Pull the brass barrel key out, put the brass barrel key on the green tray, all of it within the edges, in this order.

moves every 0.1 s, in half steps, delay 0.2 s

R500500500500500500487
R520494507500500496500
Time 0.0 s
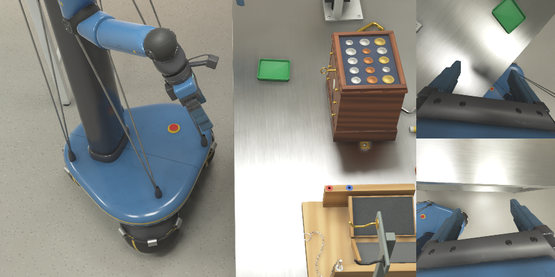C550 R481802523537592489517481403094e404770582 L518803633517591463414495449094e436770683

R550484519503498486474
R576476528505498479500
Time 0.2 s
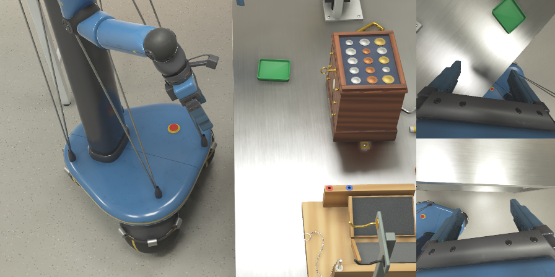C550 R483802523538592489517481403094e404770582 L518803633517591463414495449094e436770683

R591474535507498474470
R599472539508500471500
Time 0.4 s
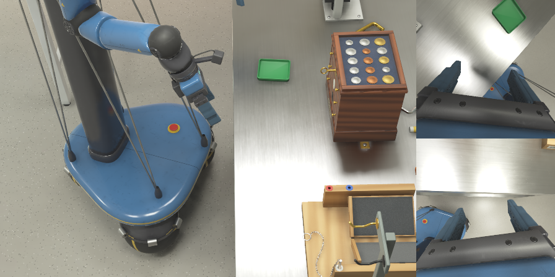C550 R491800526545589491516482403070e405770580 L518803633517591463414495449094e436770683

R601472538508502471486
R603472537511504472500
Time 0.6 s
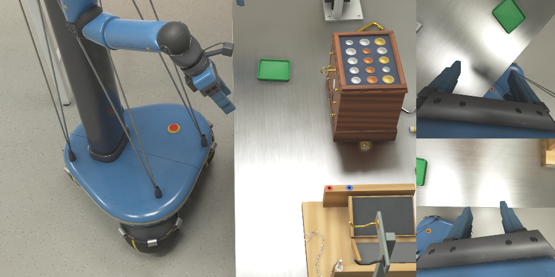C550 R499797529552585493515482403054e406770579 L518803633517591463414495449094e436770683

R604472536512504471487
R603472537512506471500
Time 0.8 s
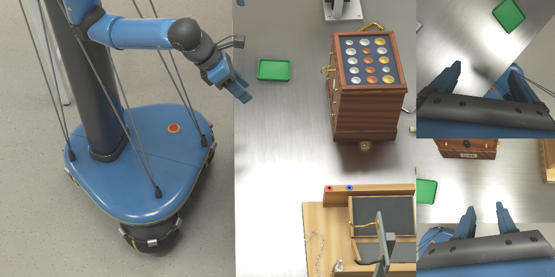C550 R513794535562578495511485402041e411770577 L518803633517591463414495449094e436770683

R599474534513508473500
R592478531512508476500
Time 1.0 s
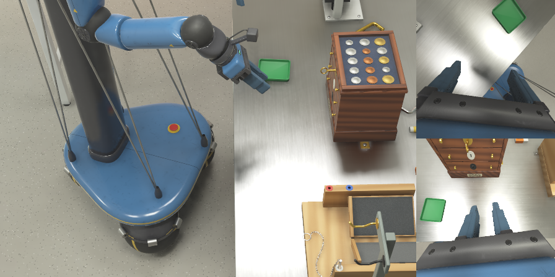C550 R525791539570571497508489401028e414770575 L518803633517591463414495449094e436770683

R584480527513508478500
R571482522512508480500
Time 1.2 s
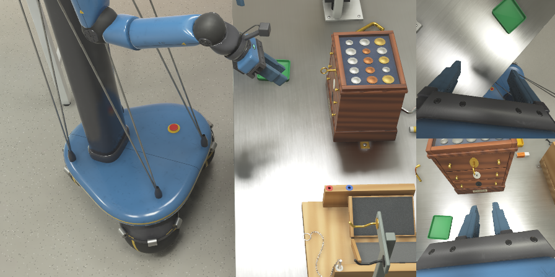C550 R533789541575566498505492400028e417770574 L518803633517591463414495449094e436770683

R557484519509506484500
R537490511505504490500
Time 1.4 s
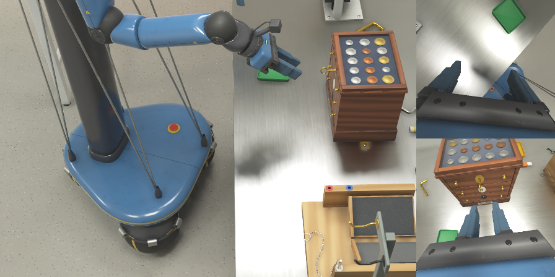C550 R543787545580559499500498400028e423769573 L518803633517591463414495449094e436770683

R515496505
hold
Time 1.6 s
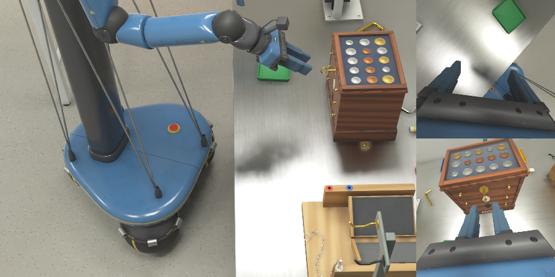C550 R547786546583556499499499400028e424769572 L518803633517591463414495449094e436770683

hold
R499498498
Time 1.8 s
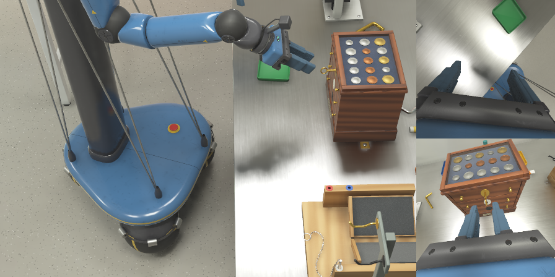C550 R548786546583556498498500400028e425769572 L518803633517591463414495449094e436770683

hold
hold
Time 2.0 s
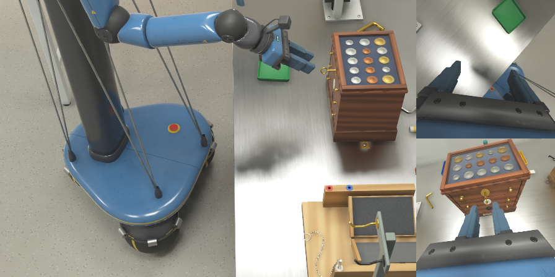C550 R548785546583556499499500400028e425769572 L518803633517591463414495449094e436770683

hold
R499498498
hold
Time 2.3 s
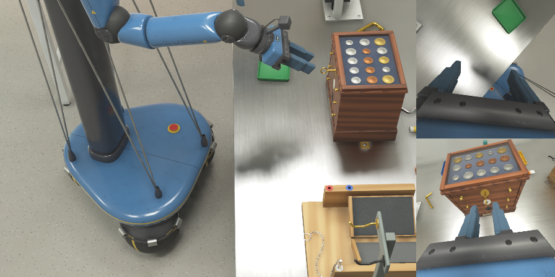C550 R548785546583556499499500400028e425769572 L518803633517591463414495449094e436770683

hold
R504502500
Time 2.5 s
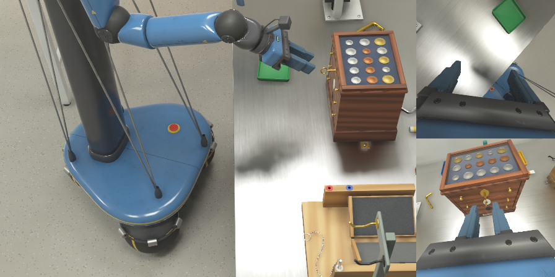C550 R548785546583556499499500400028e425769572 L518803633517591463414495449094e436770683

R523512499
R541520501
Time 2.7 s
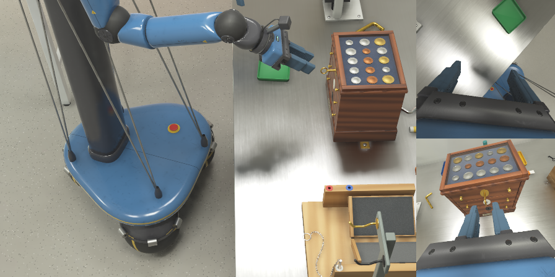C550 R548785546583556499499500400028e425769572 L518803633517591463414495449094e436770683

R545520500502500499500
R536516499502500499472
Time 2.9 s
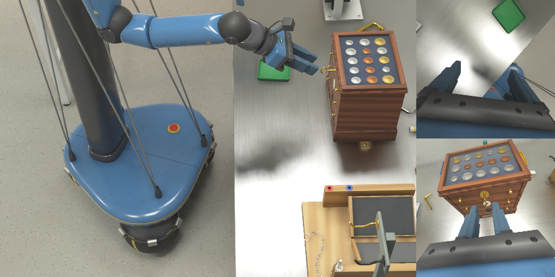C550 R553788546583556499499500400028e429768571 L518803633517591463414495449094e436770683

R519510499
R506502500
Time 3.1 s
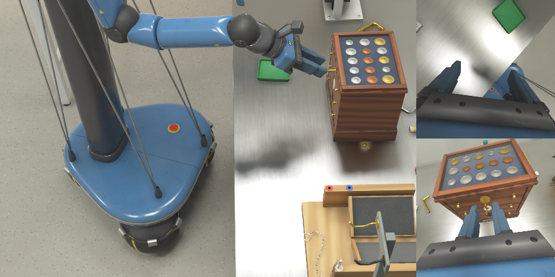C550 R557790546583556499499500400028e432767570 L518803633517591463414495449094e436770683

hold
hold
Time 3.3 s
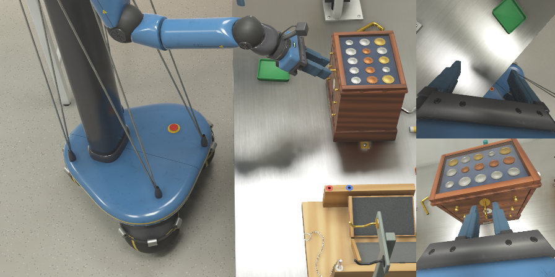C550 R558790546583556499499500400028e433767570 L518803633517591463414495449094e436770683

hold
hold
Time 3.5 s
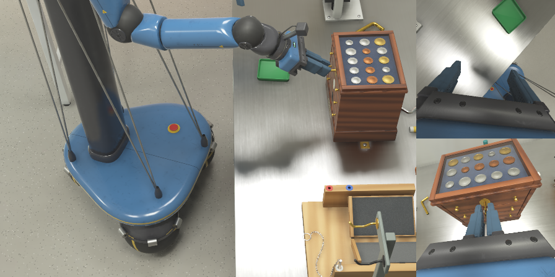C550 R558790546583555499499500400004e433766570 L518803633517591463414495449094e436770683

hold
hold
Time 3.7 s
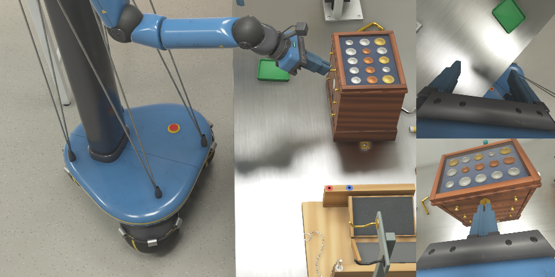C550 R558790546583555499499500400002e433766570 L518803633517591463414495449094e436770683

hold
hold
R499500503
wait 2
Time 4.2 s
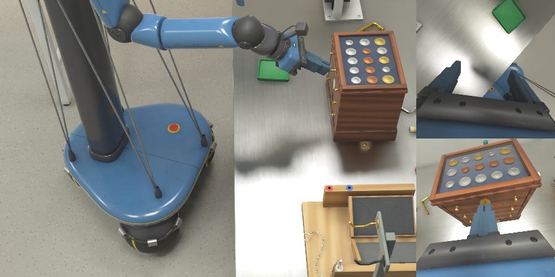C550 R558790546583555499499500400002e433766570 L518803633517591463414495449094e436770683

R494502502
R490500502
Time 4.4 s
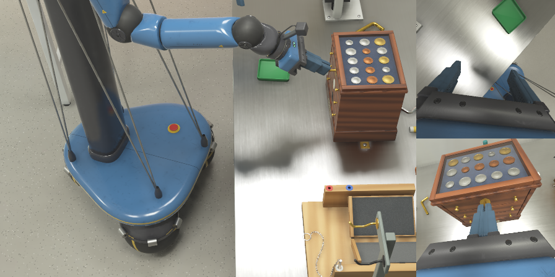C550 R558790546583555499498500400002e433767570 L518803633517591463414495449094e436770683

R482500503
R475500501
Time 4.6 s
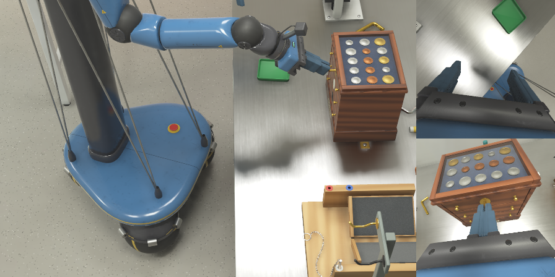C550 R557790546584555499498500400002e433767570 L518803633517591463414495449094e436770683

R467500502
R464500501
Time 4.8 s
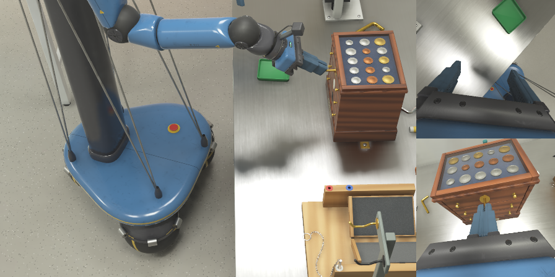C550 R555790546583555499498500400002e431767571 L518803633517591463414495449094e436770683

R478498500
R493498498
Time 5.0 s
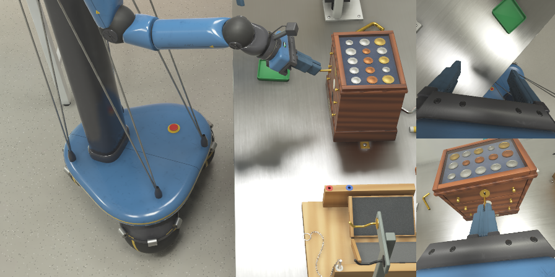C550 R551790546583555499499500400002e428768571 L518803633517591463414495449094e436770683

hold
hold
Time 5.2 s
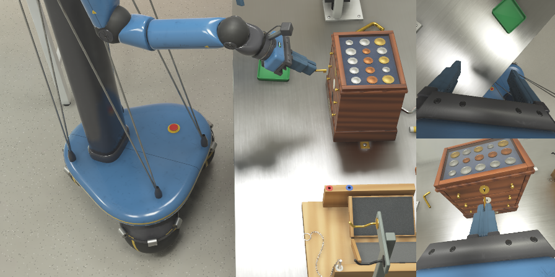C550 R549790546583555499499500400002e425769572 L518803633517591463414495449094e436770683

R480504527503496501500
R460510557508492503500
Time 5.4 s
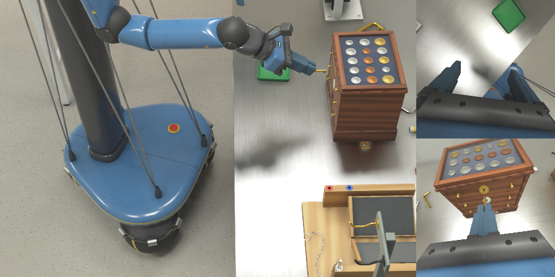C550 R549790546583555499499500400002e425769572 L518803633517591463414495449094e436770683

R450522575510488505500
R449532584510486505500
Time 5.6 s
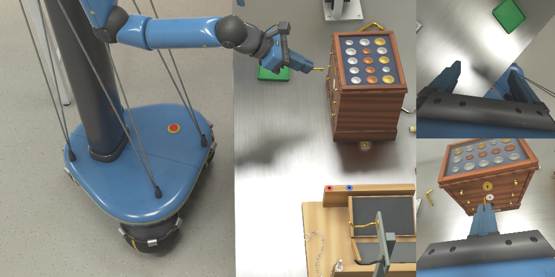C550 R546791550583556502501502400002e424769573 L519803633517591463414495449094e436770683

R452544585510484505500
R456552584510482505500
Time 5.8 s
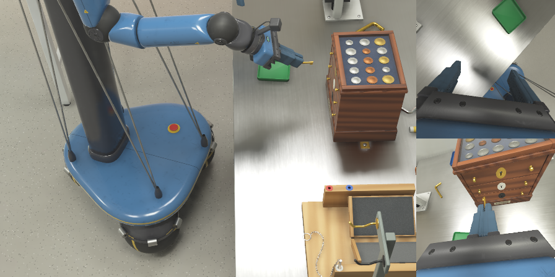C550 R539795561581558509506507400002e415770576 L518803633517591463414495449094e436770683

R462560577511484506500
R466564571511484506500
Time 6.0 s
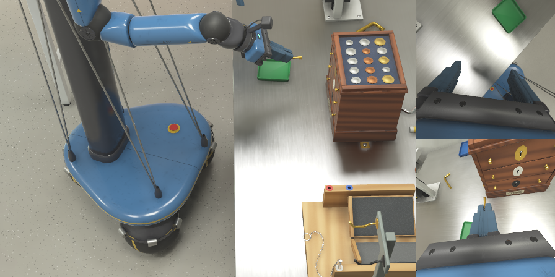C550 R535799568580558515511510401002e412770577 L518803633517591463414495449094e436770683

R471566558510486505500
R476560544509490505500
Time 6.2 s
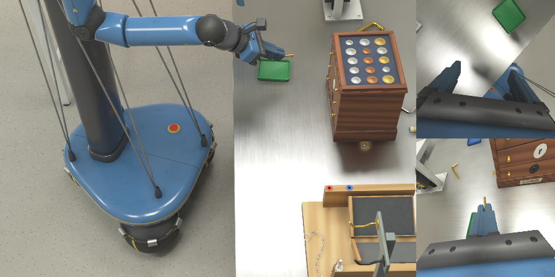C550 R530808579576560524518515403002e407770578 L518803633517591463414495449094e436770683

R482552531507494506500
R489544521504496505500
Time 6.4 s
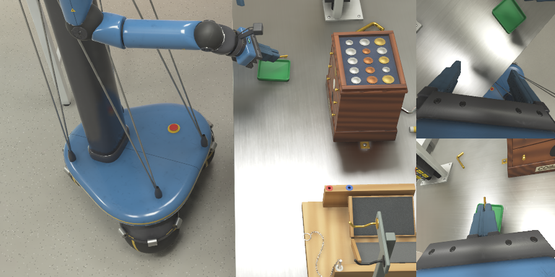C550 R528813583575560528521518404002e406770578 L518803633517591463414495449094e436770683

R495526510503498501500
hold
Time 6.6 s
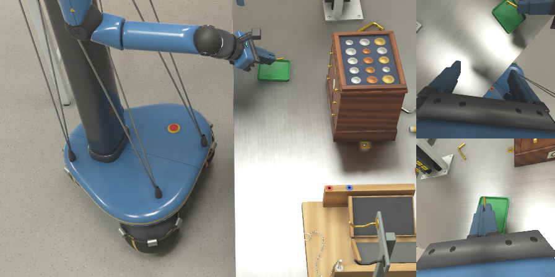C550 R527820586573561531523521405002e406770578 L518803633517591463414495449094e436770683

hold
hold
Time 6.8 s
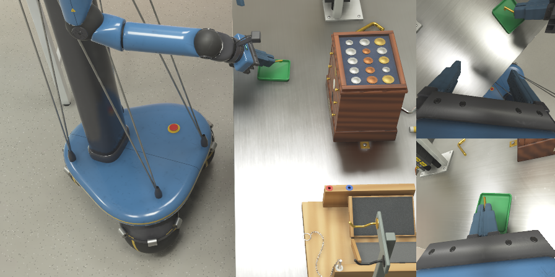C550 R526821587573561531523521405002e406770578 L518803633517591463414495449094e436770683

R498512501
R498524501
R499522498
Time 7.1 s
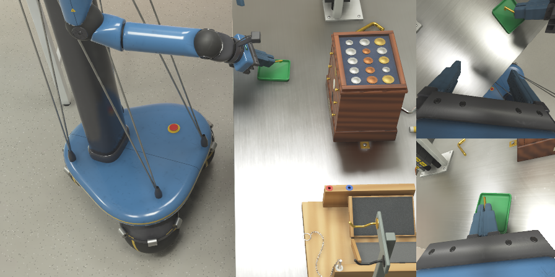C550 R526821587573561531523521405002e406770578 L518803633517591463414495449094e436770683

R499514498
hold
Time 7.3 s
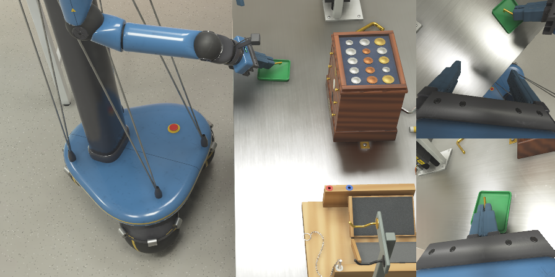C550 R526824587573561531523521405002e406770578 L518803633517591463414495449094e436770683

hold
hold
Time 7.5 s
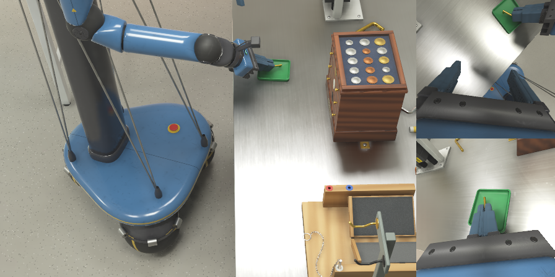C550 R526826587573561531523521405002e406770578 L518803633517591463414495449094e436770683

R500500500500500500511
R500500500
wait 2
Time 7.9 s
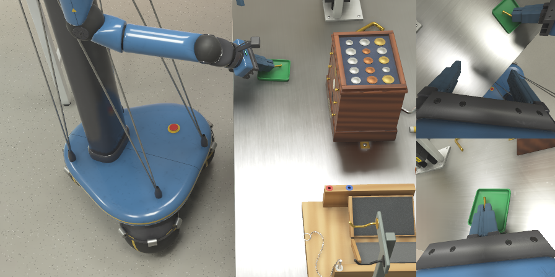C550 R526825587573561531523521405002e406770578 L518803633517591463414495449094e436770683

hold
hold
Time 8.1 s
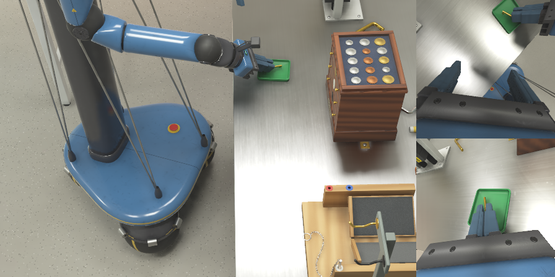C550 R526825587573561531523521405012e406770578 L518803633517591463414495449094e436770683

R496492500498500501506
R489480498496500500500
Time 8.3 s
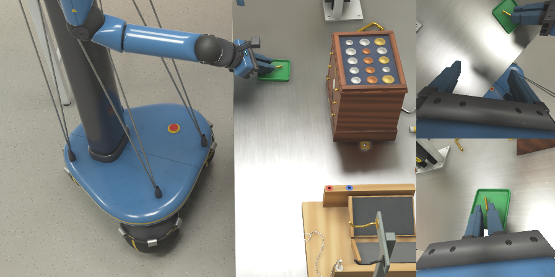C550 R526825587573561531523521405013e406770578 L518803633517591463414495449094e436770683

R480462493490500497528
R470442490481500495500
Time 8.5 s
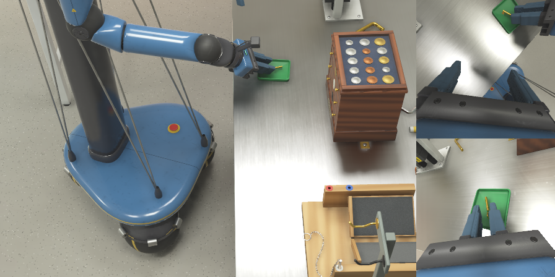C550 R526825587573561531523521405019e406770578 L518803633517591463414495449094e436770683

R466436490476498494519
R470442488476498494500
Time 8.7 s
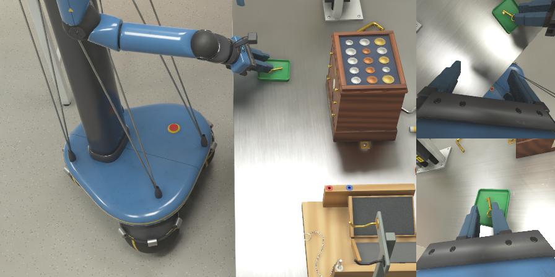C550 R524821586573562529523517404034e403770579 L518803633517591463414495449094e436770683

R479460491483500496500
R492482497
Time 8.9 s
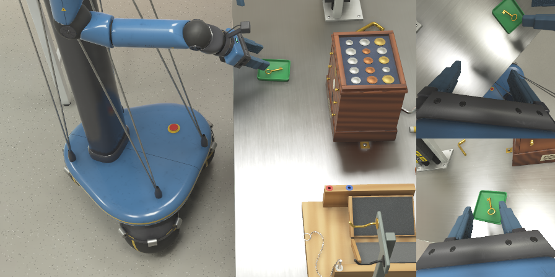C550 R520814585575562524524508403053e397770579 L518803633517591463414495449094e436770683

R502496499497500499500
hold
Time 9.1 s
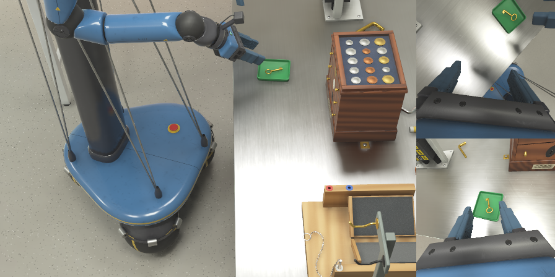C550 R517809583576563519524500403053e393769579 L518803633517591463414495449094e436770683

hold
hold
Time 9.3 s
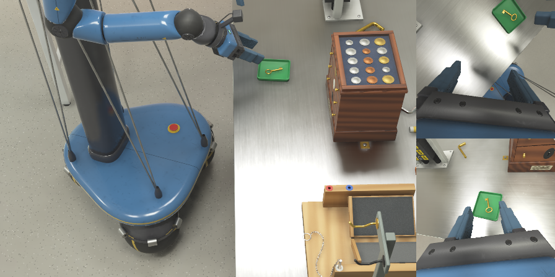C550 R517808583576563518524499403053e393769579 L518803633517591463414495449094e436770683

hold
hold
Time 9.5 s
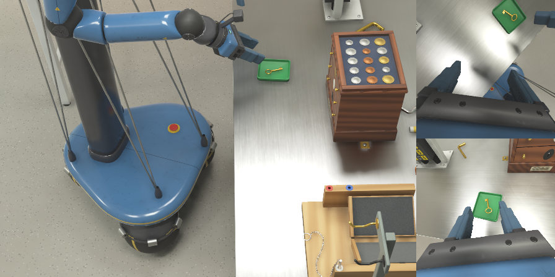C550 R517809583576563518524499403053e393769579 L518803633517591463414495449094e436770683

hold
hold
